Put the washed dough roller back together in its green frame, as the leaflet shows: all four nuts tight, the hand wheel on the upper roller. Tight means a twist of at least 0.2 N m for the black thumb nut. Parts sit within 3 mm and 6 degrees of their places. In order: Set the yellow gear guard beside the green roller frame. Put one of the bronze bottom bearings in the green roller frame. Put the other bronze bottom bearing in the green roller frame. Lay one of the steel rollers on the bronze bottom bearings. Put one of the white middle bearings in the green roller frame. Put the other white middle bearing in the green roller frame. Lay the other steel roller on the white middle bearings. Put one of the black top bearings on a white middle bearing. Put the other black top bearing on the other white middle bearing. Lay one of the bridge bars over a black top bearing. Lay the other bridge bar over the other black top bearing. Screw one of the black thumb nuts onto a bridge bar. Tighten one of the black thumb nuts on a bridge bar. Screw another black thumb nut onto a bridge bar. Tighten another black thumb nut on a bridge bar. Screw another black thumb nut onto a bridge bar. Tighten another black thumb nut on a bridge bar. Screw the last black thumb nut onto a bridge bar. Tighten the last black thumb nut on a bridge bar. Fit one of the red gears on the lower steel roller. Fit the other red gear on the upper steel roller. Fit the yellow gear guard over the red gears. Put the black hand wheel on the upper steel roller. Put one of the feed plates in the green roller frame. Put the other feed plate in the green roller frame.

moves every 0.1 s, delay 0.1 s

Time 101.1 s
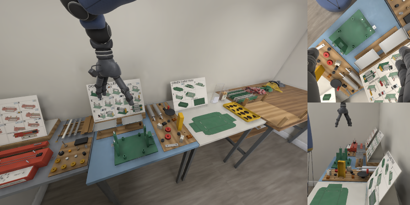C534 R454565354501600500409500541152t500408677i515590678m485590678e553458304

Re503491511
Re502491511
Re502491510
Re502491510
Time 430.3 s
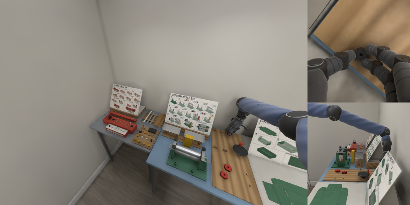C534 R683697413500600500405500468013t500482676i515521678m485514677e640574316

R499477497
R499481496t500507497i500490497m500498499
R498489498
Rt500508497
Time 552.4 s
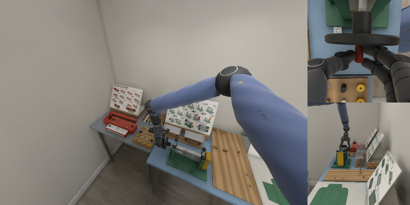C534 R517683374522596484456495410010t500483676i515517678m485516678e577540343

R511498494
R509499495
hold
hold
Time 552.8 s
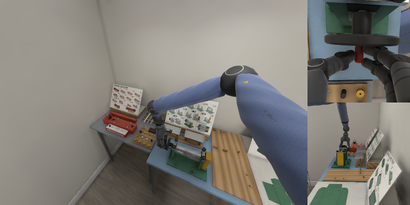C534 R522683372522596484456495410010t500483676i515517678m485516678e582539342

hold
Rt500516493i500488495m500486494
Rt500505498i500496499m500495498
Rt500499500i500501500m500501500
Rt500498500i500502500m500502500
Rt500497500i500503500m500503500
Rt500496500i500504500m500504500
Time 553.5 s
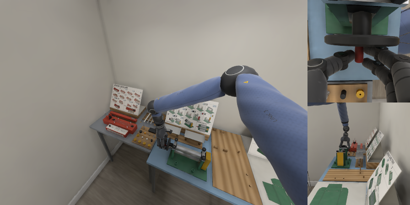C534 R522683372522596484456495410014t500481676i515519678m485518678e582539342

R500499499t500490500i500509500m500510500
Rt500492500i500507500m500508500
hold
hold
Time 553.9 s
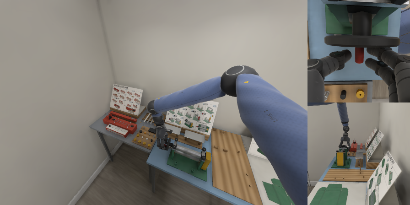C534 R522683371522596484456495410032t500472676i515527678m485527678e582539342

Ri500501500
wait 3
R497499500
R489499504e486502503
R480499508e479502504
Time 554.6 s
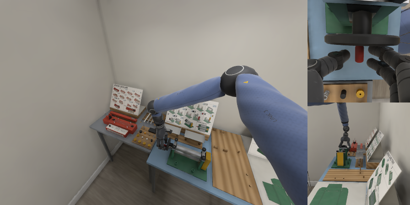C534 R521683372522596484456495410034t500471676i515528678m485528678e582539342

R476499510
R479499508
R488499504
R496499501
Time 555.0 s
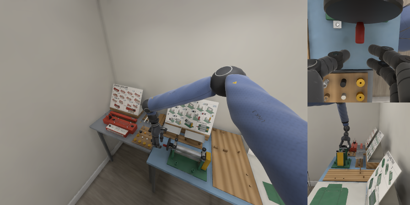C534 R513683375522596484456495410034t500471676i515528678m485528678e573540344

hold
hold
Rt500499500i500501500m500501500
Rt500486504i500514503m500514503
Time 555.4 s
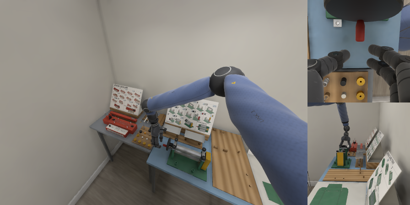C534 R512683376522596484456495410034t500471676i515528678m485528678e572540344

Rt500455503i500541503m500537502
Rt500435494i500571491m500565493
Rt500436483i500566485m500566485
Rt500453477i500542484m500544485
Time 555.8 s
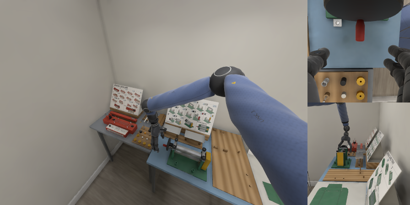C534 R512683376522596484456495410152t500407673i515594675m485590676e572540344

Ri500525485m500529484
Rt500488491
Rm500509494
hold
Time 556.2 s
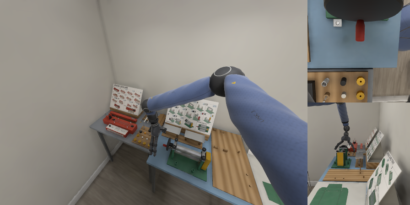C534 R512683376522596484456495410152t500383659i515617661m485617661e572540344

hold
R500487499t500507506i500495503m500495503
R501473499t500514512i500487509m500487509
R505461501500503500500t500514511m500487508
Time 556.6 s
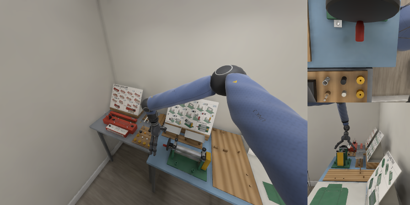C534 R512680376522596484456495410152t500385660i515615662m485615662e573539344

R510455502500506500500t500514510i500490507m500490507
R519454505501511499500t500506504i500492505m500493504e515463490
R528460506501516499500t500505503i500493504m500495503e516461488
R536468508502521499500t500503502i500494504m500495503e530475487
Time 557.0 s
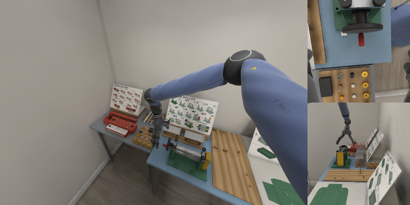C534 R520660378520597483443497418152t500399671i515601672m485602671e581522339

R544477510502525499500t500503502i500495503e542492488
R548487511502527500500m500497502e546502488
R550493512503528500500m500497502
R550497511504528500500t500503501i500497501m500499500
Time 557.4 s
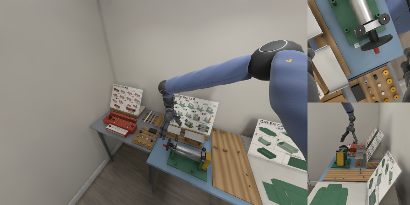C534 R540653383513597480416500446152t500402673i515597674m485598673e600520333

R550497511505529500500t500501500i500500501m500499501
R548498511505528500500t500503501i500498501
R549499511506528500500t500507503i500494502m500495502e544509480
R549499511507528499500t500498500i500501500m500499501
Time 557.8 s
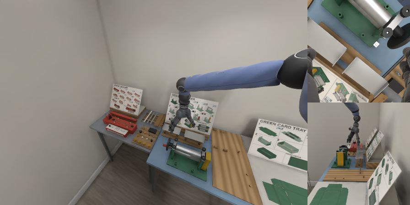C534 R562653388504599485401502487152t500406675i515594676m485596674e622524325

R548499510507527500500i500503499
R547504510507526500500t500495498
R545510510508525500500
R534522508507520499500
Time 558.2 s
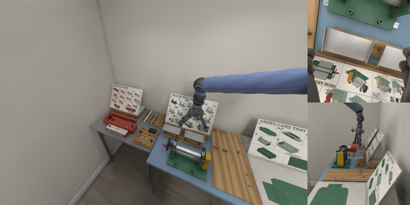C534 R582655394500600494404501527152t500402674i515596675m485597675e639529315

R523530505505514499500e516525493
R510530502503507499500e507522499
R502522501e501515502
R499512499501500500500
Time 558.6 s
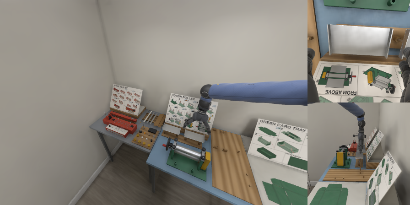C534 R589667395500600499408501540152t500402673i515596675m485596675e643537313

hold
hold
hold
hold
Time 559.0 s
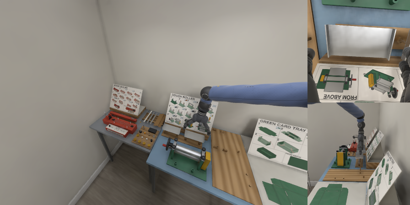C534 R589668395500600499408500540152t500402673i515596675m485596675e644538313

hold
R498499500
R497498500
hold
hold
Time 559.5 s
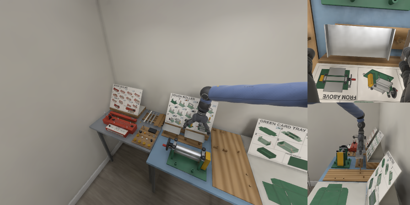C534 R589668396500600499408500540152t500402673i515596675m485596675e644538313

hold
R499508499
R499517499500501499500
R499521499
R498520499
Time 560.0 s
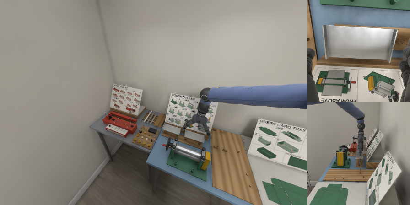C534 R589672396500600499408500540152t500402673i515596675m485596675e643541314

R498516499
R498511499
R498505499
hold
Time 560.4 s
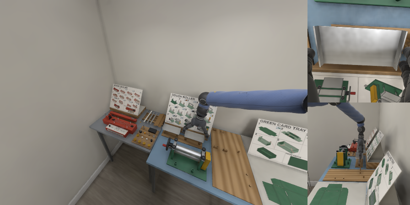C534 R589680395500600499408501540152t500402673i515596675m485596675e643546315

hold
R499499500t500509504i500495503m500495503
R499499500t500510503i500494503
Rt500507503i500494503m500494503
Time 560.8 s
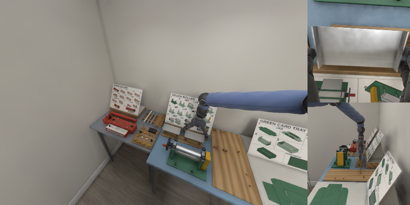C534 R589680395500600499409501540152t500407675i515594676m485594676e643546315

Rt500495498i500497501m500497501
Rt500503502i500493503m500492503
Rt500515505i500487504m500487504
Rt500523507i500481506m500480506
hold
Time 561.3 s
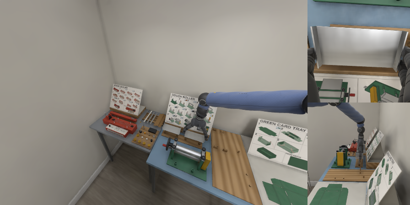C534 R589680395500600499408501540152t500409676i515589678m485589678e643546315

Rt500526508i500478505m500478505
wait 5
R499498499
R499495499
R499491500e501495499
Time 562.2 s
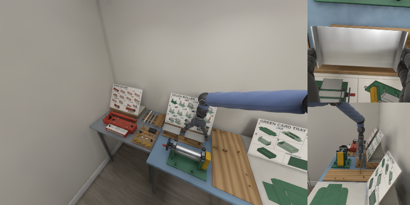C534 R589680395501600499408501540152t500408676i515587678m485588678e643546315

R499485500e500491499
R498480499e499488499
R498478499e501491498
R498478500e501491498
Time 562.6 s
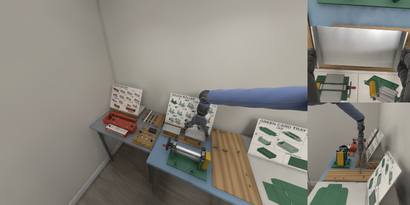C534 R589674395500600499409501540152t500408676i515587678m485587678e643542314

R499488500e499495500
R499496499
hold
hold
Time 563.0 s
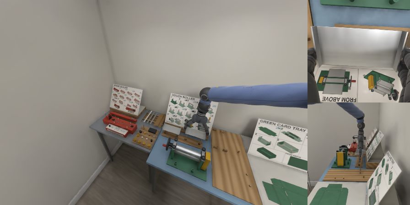C534 R588670395500600499409501540152t500408676i515587678m485587678e643539314

R499485500
R499471500
R499458499
R498452498e500475494
